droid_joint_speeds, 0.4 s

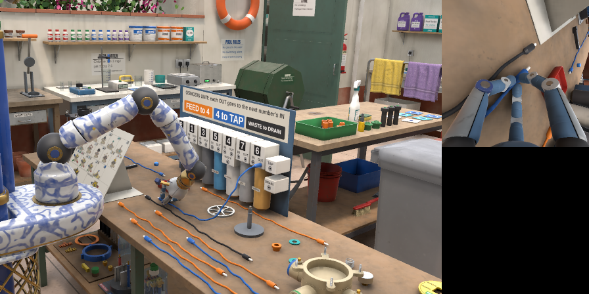R joints 19 56 0 95 48 63 -91, 503 18 16, -7 72 -69, 83 43 36, 9, tips 0 -8 146, 14 8 147, -9 9 147. Torso joints 517. Base. Camera -481 -1533 741, 61 75 -26, 78 -62 4

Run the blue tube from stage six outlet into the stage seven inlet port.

[-0.05, -0.27, -0.07, 0.10, -0.02, 0.15, 0.11, 1.00, 0.000, 0.012, -0.005, -0.015, -0.009, -0.007, 0.014, -0.009, -0.008, 0.001, 0.000, 0.000, 0.000]
